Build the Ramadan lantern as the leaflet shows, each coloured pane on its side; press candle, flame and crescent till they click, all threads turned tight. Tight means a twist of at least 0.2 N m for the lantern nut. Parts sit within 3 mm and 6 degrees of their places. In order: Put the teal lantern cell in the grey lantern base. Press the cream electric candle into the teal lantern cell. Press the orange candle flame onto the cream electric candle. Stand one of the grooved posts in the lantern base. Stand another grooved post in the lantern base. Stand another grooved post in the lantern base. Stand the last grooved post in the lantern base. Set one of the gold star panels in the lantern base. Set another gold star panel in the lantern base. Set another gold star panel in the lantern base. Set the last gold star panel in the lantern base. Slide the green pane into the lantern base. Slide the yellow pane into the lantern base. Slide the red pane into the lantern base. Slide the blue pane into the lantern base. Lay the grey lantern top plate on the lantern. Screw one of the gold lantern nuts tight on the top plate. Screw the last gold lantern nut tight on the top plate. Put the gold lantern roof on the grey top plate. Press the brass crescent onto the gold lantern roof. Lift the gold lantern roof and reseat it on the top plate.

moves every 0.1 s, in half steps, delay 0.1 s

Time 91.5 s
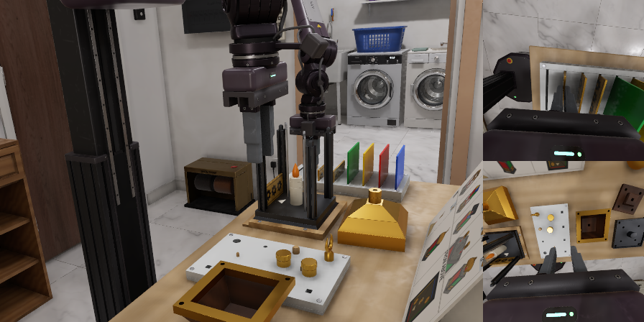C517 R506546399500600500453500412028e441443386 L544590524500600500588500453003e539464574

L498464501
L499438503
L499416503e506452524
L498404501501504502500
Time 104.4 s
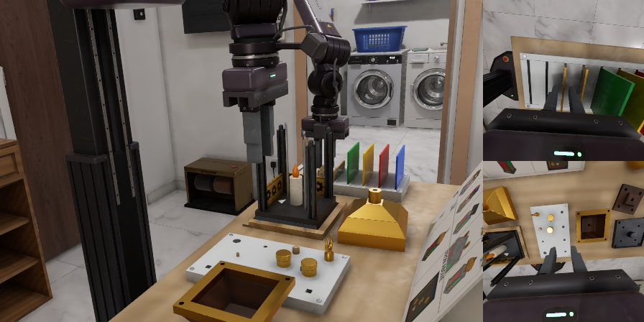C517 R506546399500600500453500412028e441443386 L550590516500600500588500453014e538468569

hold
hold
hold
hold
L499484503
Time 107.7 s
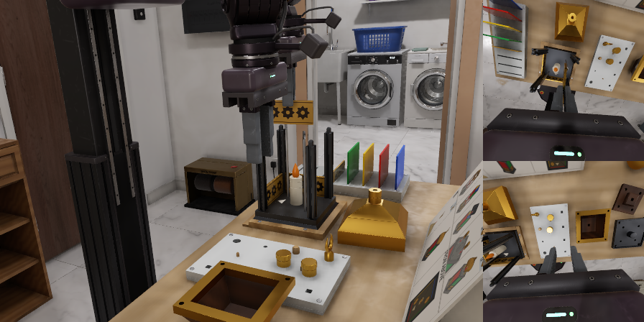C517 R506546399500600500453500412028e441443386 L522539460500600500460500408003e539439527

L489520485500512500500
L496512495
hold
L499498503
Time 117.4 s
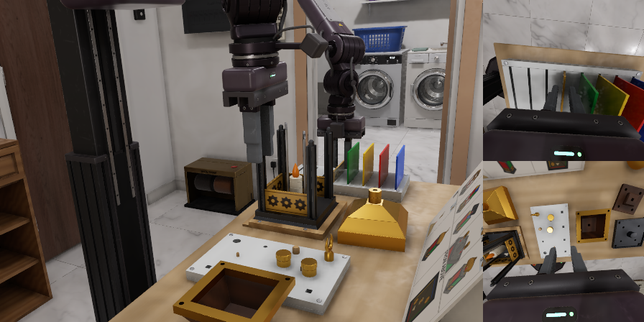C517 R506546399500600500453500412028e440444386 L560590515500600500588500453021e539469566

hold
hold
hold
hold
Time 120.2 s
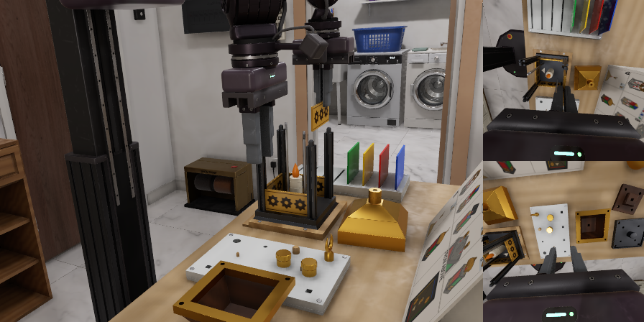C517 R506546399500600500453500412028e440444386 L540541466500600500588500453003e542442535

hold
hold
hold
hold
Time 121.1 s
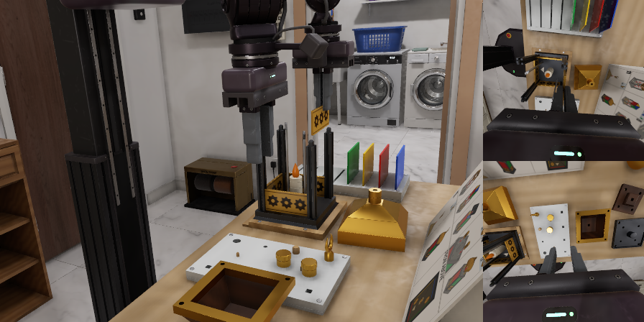C517 R506546399500600500453500412028e440444386 L540542465500600500588500453003e541443534

hold
L498502505
L497506503
L497514503
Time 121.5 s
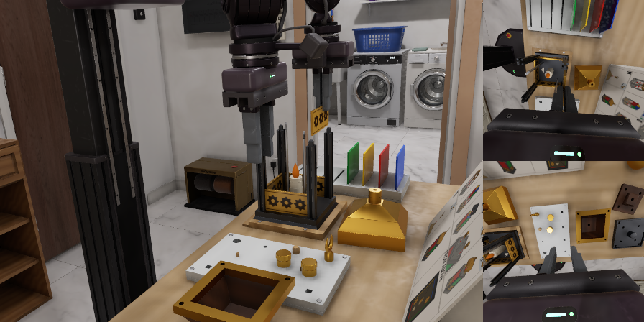C517 R506546399500600500453500412028e440444386 L540543466500600500588500453003e542443534

L500520504
L500524504
L499522503
hold
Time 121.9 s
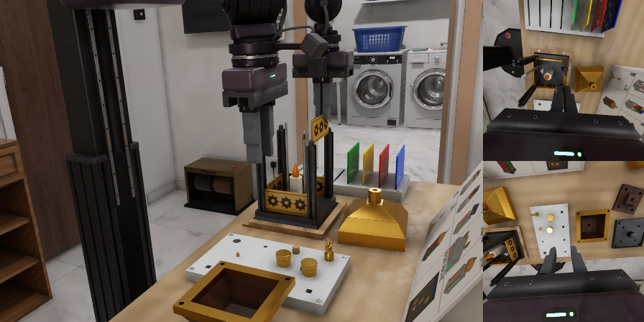C517 R506546399500600500453500412028e440444386 L540548466500600500588500453003e541447533

hold
L497498503
hold
L499502503
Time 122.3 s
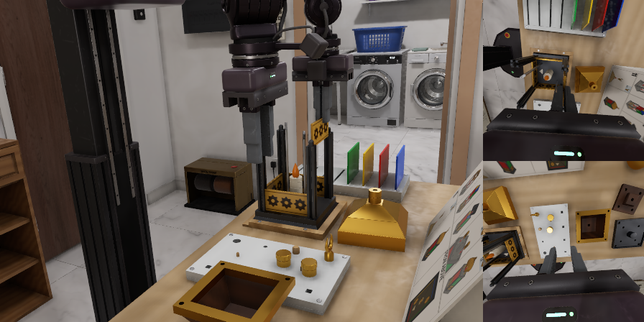C517 R506546399500600500453500412028e440444386 L540549466500600500588500453003e541447533

L499514503
L499530503
L499552503
L499568503
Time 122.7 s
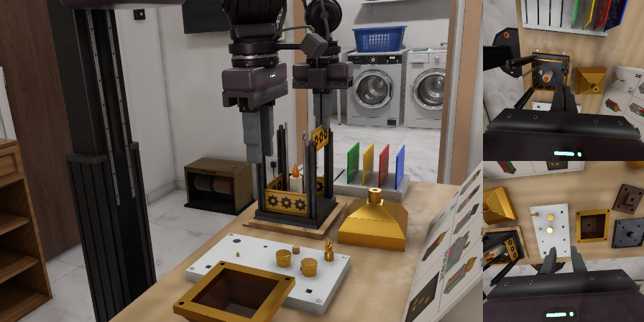C517 R506546399500600500453500412028e440444386 L540554465500600500588500453003e540449532

L499574503e482540475
L497574503
L497572503
L500568504
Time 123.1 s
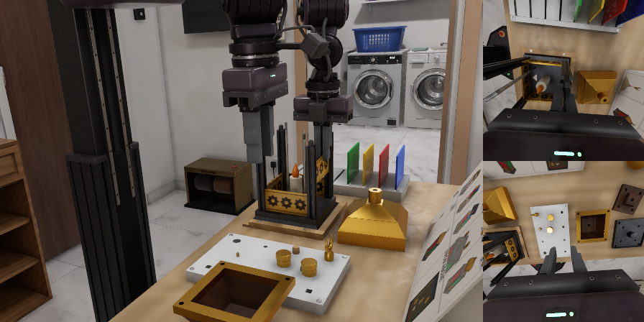C517 R506546399500600500453500412028e441443386 L540573465500600500588500453003e536460527

L500558504
L499546503
L499530503
L499516503500500500515
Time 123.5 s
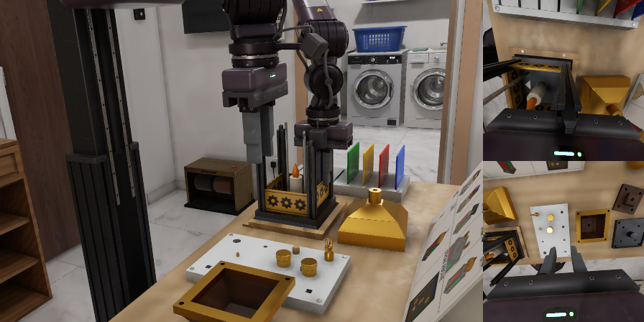C517 R506546399500600500453500412028e441443386 L540583465500600500588500453003e532466524

L497506503
hold
hold
hold
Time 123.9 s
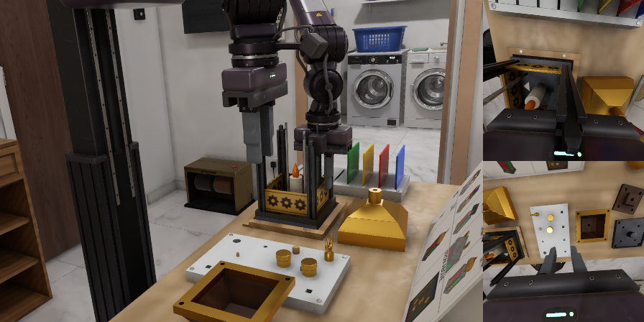C517 R506546399500600500453500412028e441443386 L540584466500600500588500453018e531468524

hold
hold
L499498503
hold
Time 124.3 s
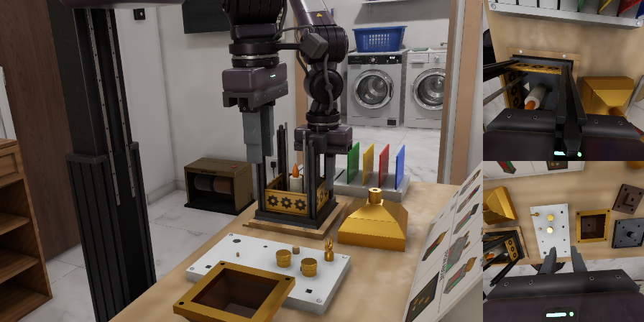C517 R506546399500600500453500412028e441443386 L540584466500600500588500453018e531468524

hold
L499478503
L499454503
L500428504e525454513
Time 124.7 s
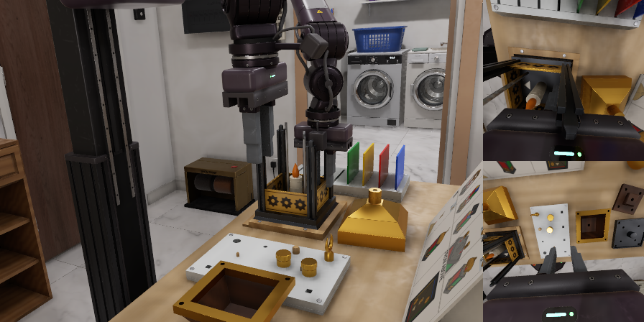C517 R506546399500600500453500412028e441443386 L540581465500600500588500453018e532467524

L497410503e527442516
L497398503
L500396504
L507406516
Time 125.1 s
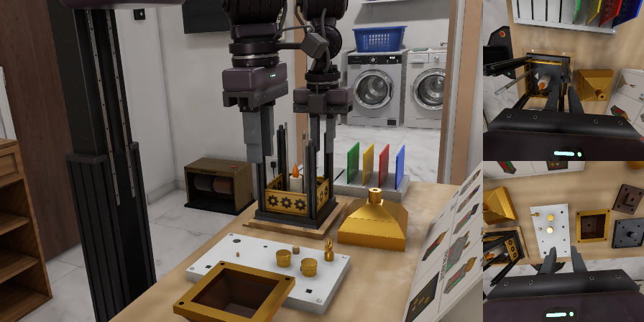C517 R506546399500600500453500412028e440443386 L540558466500600500588500453018e540452531

L514422531
L528448553
L541474571e516472559
L549494583
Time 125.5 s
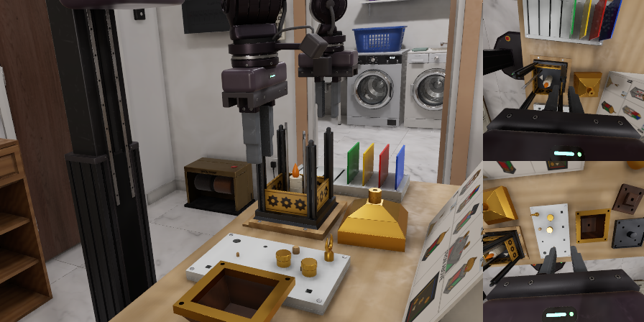C517 R506546399500600500453500412028e441443386 L545547474500600500588500453018e543446539

L553506588500502500503
L554518590
L550524587
L546538578
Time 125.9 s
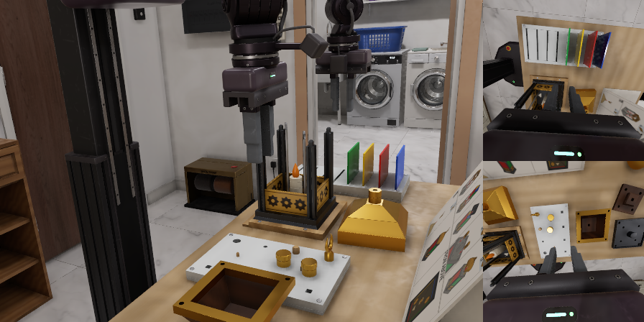C517 R506546399500600500453500412028e441443386 L558550495500600500588500452021e545443558

L540554570
L530568552e497528508
L518574536e497534493
L510560517e497534484
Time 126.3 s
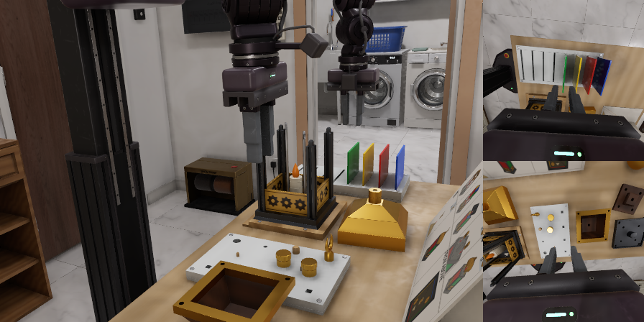C517 R506546399500600500453500412028e440444386 L565564506499600500588501452021e544449562

L503542507e496526482
L499522503
L496506502
hold
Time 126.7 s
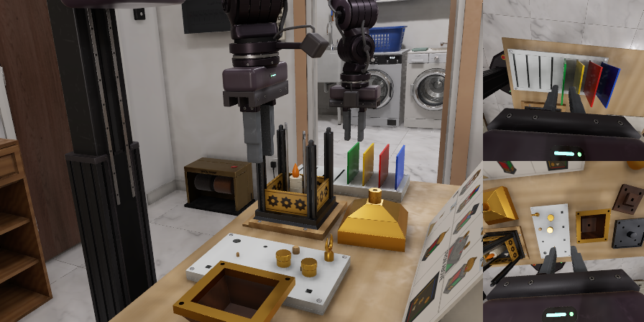C517 R506546399500600500453500412028e440443386 L566570507500600500588500452021e544453561

hold
hold
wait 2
L497498499
hold
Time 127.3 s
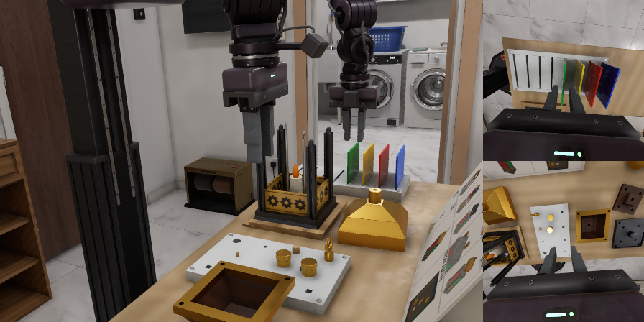C517 R506546399500600500453500412028e441443386 L566570507500600500588500453021e544453561

hold
hold
L499516503
L499532503
L496540502
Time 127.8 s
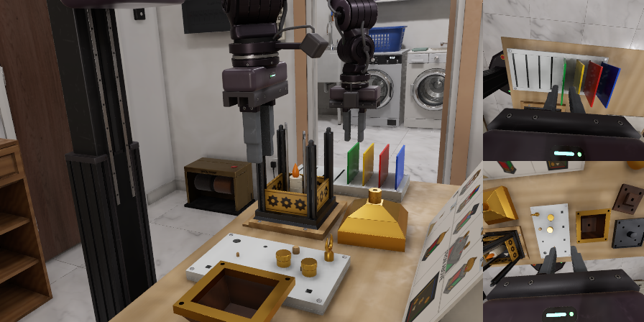C517 R506546399500600500453500412028e441443386 L566572507500600500588500453021e544454560

L497536499499498498500
L496522502
L498504501500500500500
hold
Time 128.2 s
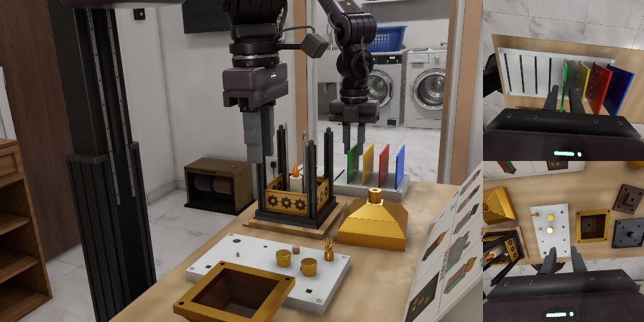C517 R506546399500600500453500412028e441443386 L566579507500600500589500453021e543459557

L498498501500500500479
hold
hold
hold
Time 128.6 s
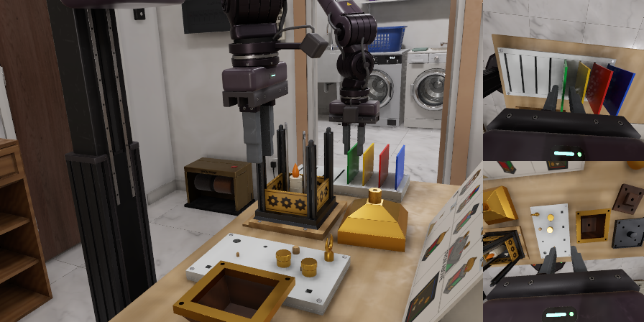C517 R506546399500600500453500412028e441443386 L566579507500600500588500453018e543459557

hold
hold
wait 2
L499482503
L499462503
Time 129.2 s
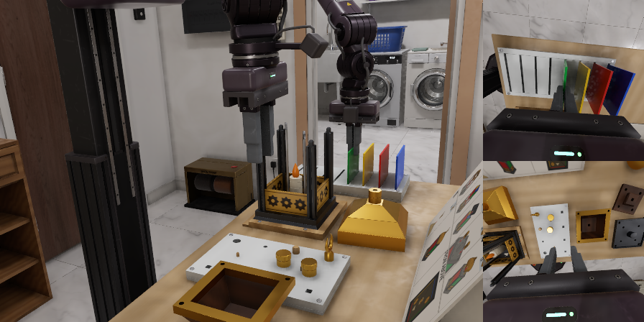C517 R506546399500600500453500412028e441443386 L566579507500600500588500453003e543458558

L498436501
L496416502e509450520
L497404503500504500500
L499400503500508500500
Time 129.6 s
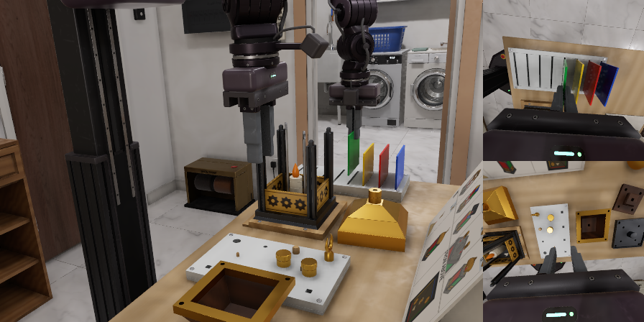C517 R506546399500600500453500412028e440443386 L566564507500600500588500453003e544447564

L498406501500516500500
L496414502501524502500
L496424500501532502500
L494432496500536500500e498458501
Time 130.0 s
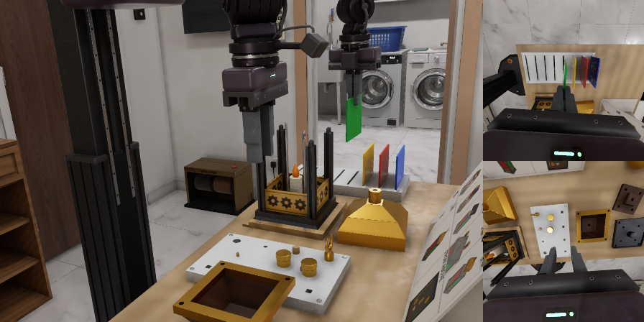C517 R506546399500600500453500412028e440443386 L566544507500600500580500441003e544437569

L490440492500538500500e499460492
L483446486500538500500
L474456477500536500500
L468466468500536500500
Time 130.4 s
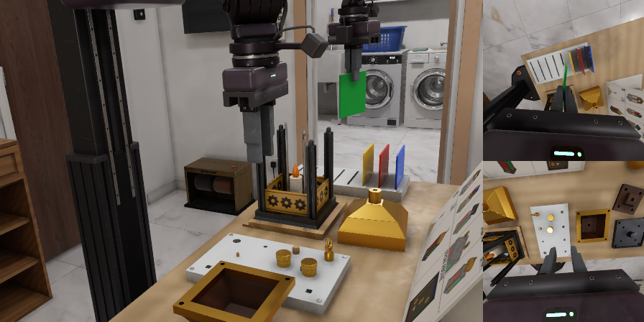C517 R506546399500600500453500412028e440443386 L564533505500600500563500422003e544431569

L462476460500538500500
L457484454500538500500
L450490448500536500500
L447492445500536500500
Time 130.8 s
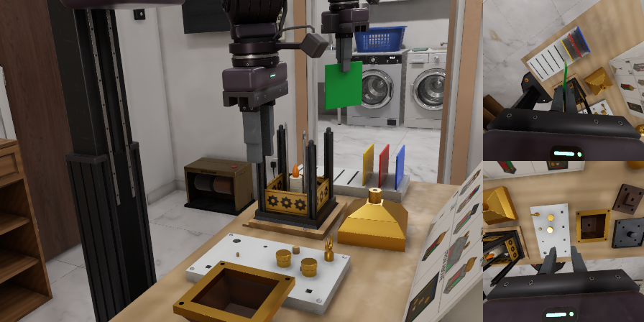C517 R506546399500600500453500412028e440443386 L556527496500600500538500408003e544428563

L444496444500536500500e499490439
L441498443500536500500
L443498442500538500500
L445498442498538501500
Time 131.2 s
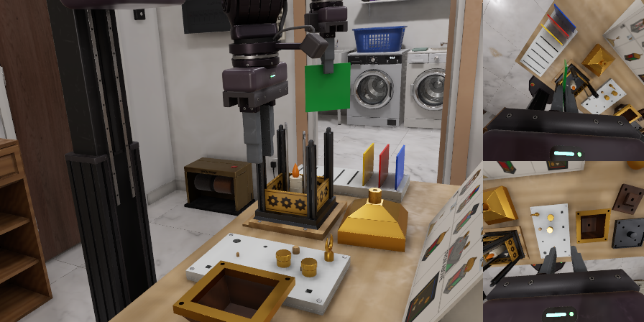C517 R506546399500600500453500412028e440443386 L544526483500600500511500401003e544426551

L446500443498536501500
L444500444500536500500
L444498444500538500500
L444498444498536501500
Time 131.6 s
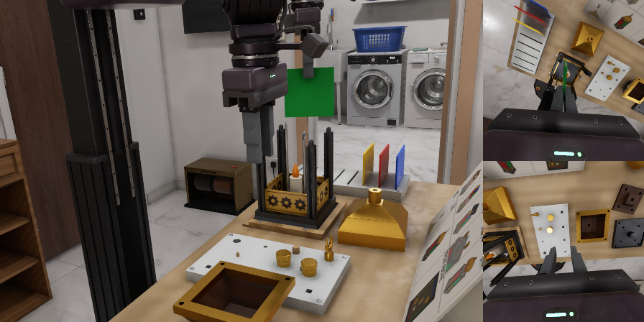C517 R506546399500600500453500412028e440443386 L532526470500600500482500402003e541426537

L448508449498532501500e476502438
L457518458499528498500
L472520471499520498500
L484518485498510501500
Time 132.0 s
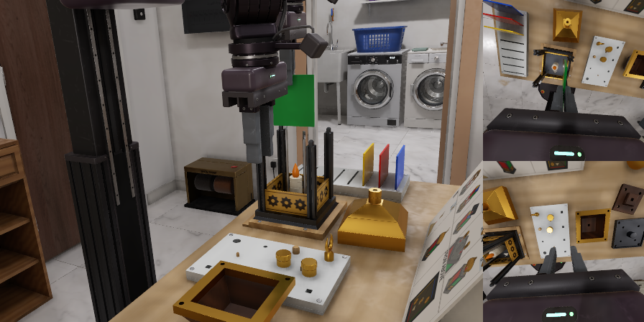C517 R506546399500600500453500412028e441443386 L521528458500600500458500409003e536426523

L494510496498504501500
L499504503
hold
L497498503
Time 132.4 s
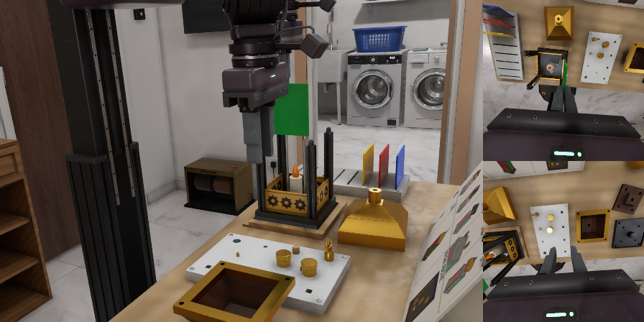C517 R506546399500600500453500412028e441443386 L519531456500600500453500412003e535428521

hold
hold
hold
hold
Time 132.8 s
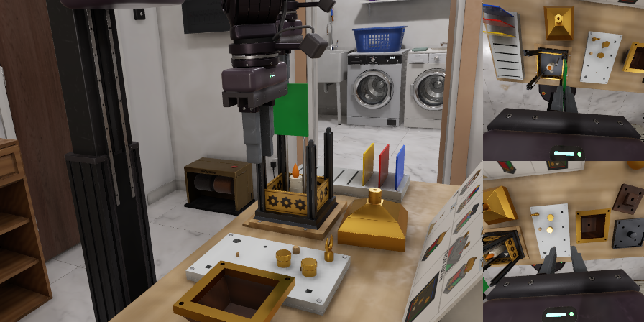C517 R506546399500600500453500412028e441443386 L519531456500600500453500412003e535428521

L501498506
hold
hold
hold
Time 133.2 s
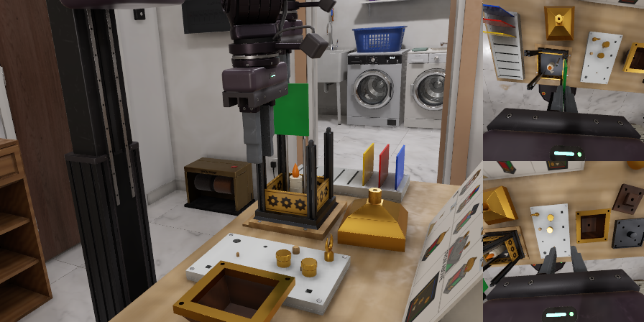C517 R506546399500600500453500412028e441443386 L519531456500600500453500411003e535428521

L500502504
L500506504
L500514504
L500520504
L499522503
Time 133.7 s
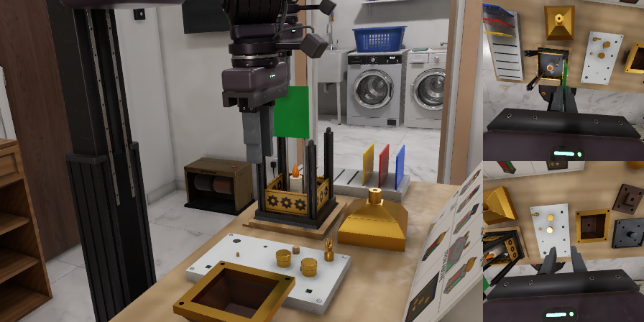C517 R506546399500600500453500412028e441443386 L519533456500600500453500411003e535429521

L497522503
L497512503
L499502503500500500500
hold
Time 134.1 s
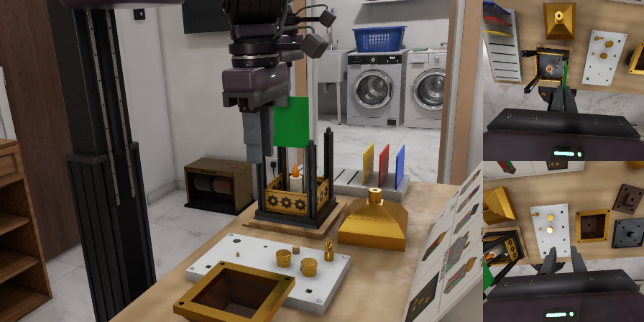C517 R506546399500600500453500412028e441443386 L519538456500600500453500412003e535432520

hold
L497512503
L499528503
L500546504
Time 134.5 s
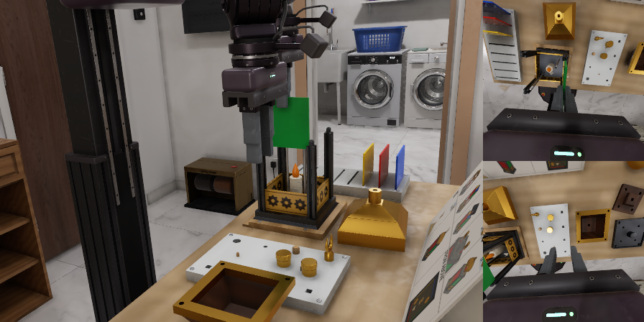C517 R506546399500600500453500412028e441443386 L519539456500600500453500412003e535432519

L500560504
L499564503
L499560503
L499550503
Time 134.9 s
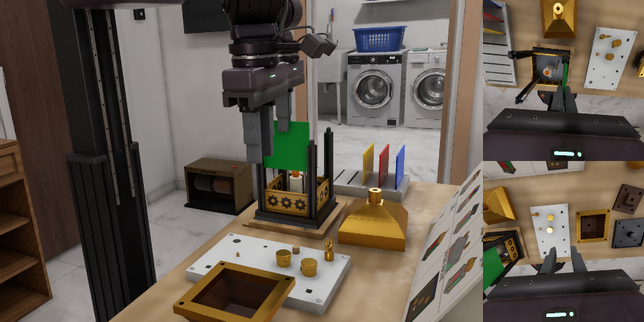C517 R506546399500600500453500412028e441443386 L519551456500600500453500412003e534440517

L498540505e489524481
L497526503e491512489
L499514503500500500515e493514490
hold
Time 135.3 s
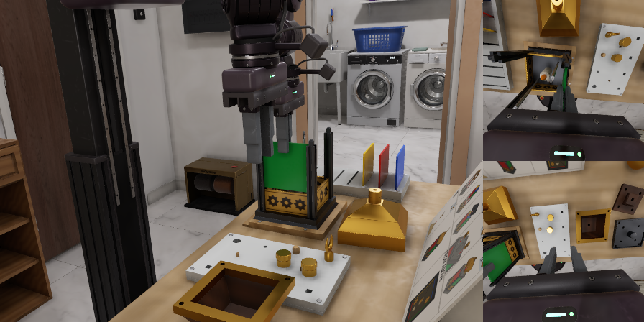C517 R506546399500600500453500412028e441443386 L519561456500600500453500412003e532446515

hold
hold
hold
hold
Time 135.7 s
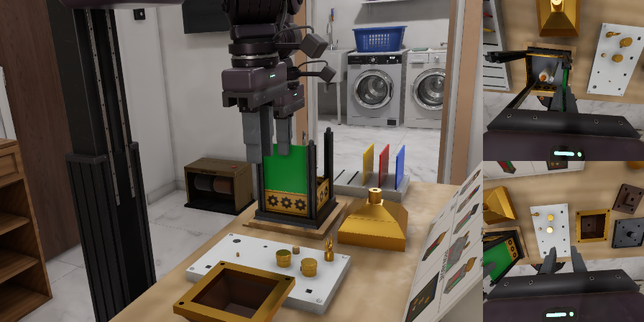C517 R506546399500600500453500412028e441443386 L519561456500600500453500412011e532446514

hold
hold
hold
L499480503
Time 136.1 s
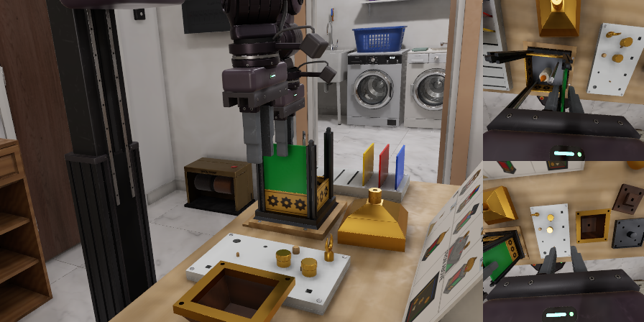C517 R506546399500600500453500412028e441443386 L519561456500600500453500412018e532446514

L500460504
L507442510500496500500
L515434518500490500500
L528444527500482500500
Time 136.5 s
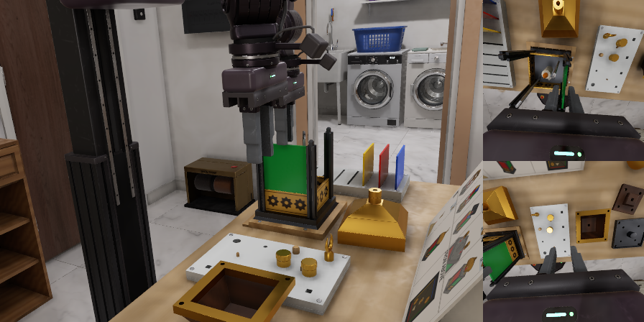C517 R506546399500600500453500412028e441443386 L520552457500600500455500411018e535439519

L539464537500474500500
L549484544500468500500
L553498548500466500500
L553504548500464500500
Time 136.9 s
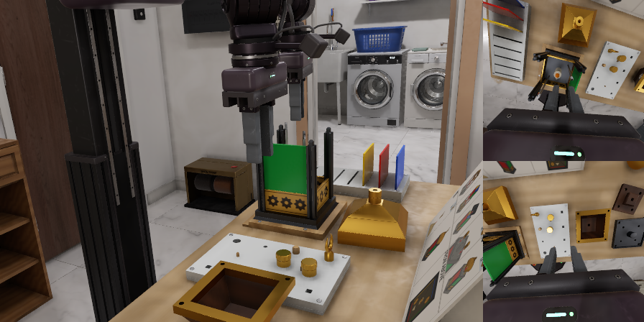C517 R506546399500600500453500412028e441443386 L528545464500600500472500404018e539437526

L553504548500464500500e515500542
L553504548500464500500
L553504548500464500500
L554504550500466500500
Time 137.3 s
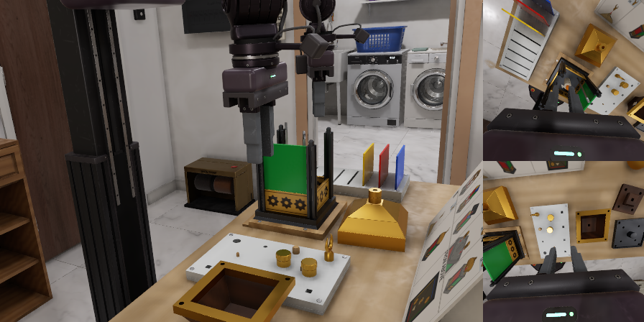C517 R506546399500600500453500412028e440444386 L540546474500600500499500400018e543437537

L554504550500466500500
L551504549500464500500
L551504549500464500500
L552506547501464497500
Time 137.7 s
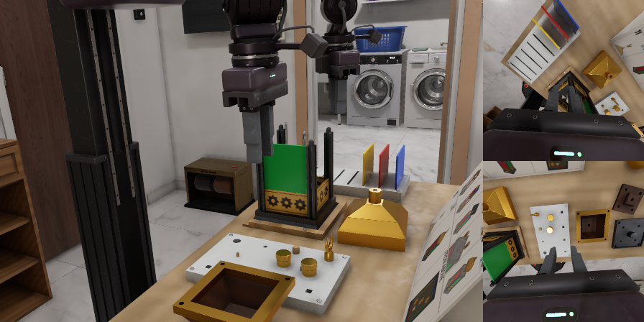C517 R506546399500600500453500412028e440443386 L552548484499600500526500403018e545439547

L549508546501466497503
L546512543500466500500
L542516540498464501500e502512514
L538524535500464500500
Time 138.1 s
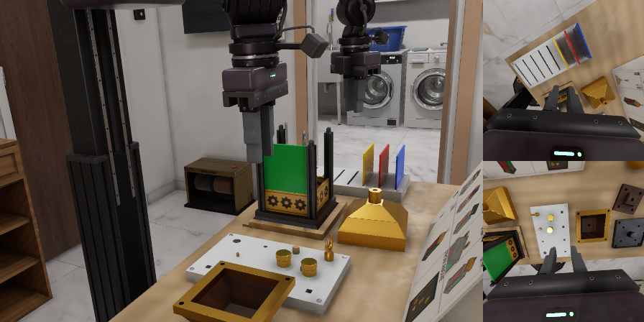C517 R506546399500600500453500412028e440443386 L565550495500600500554500416021e545442556

L534530531502464499500
L527538525499464498500
L521544521499466498500
L515552518500468500500
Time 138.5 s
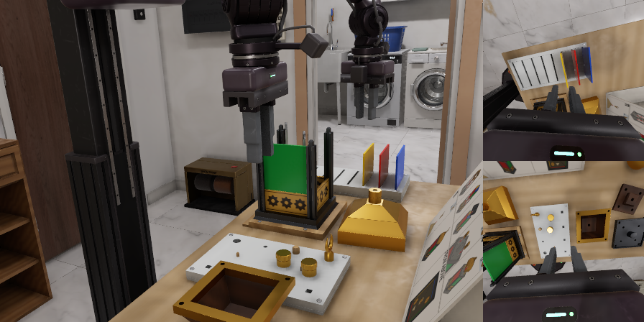C517 R506546399500600500453500412028e440443386 L572557500500600500573500432021e545446557

L509554511500470500500
L505544506499476498500
L502528504499484498500
L499514503
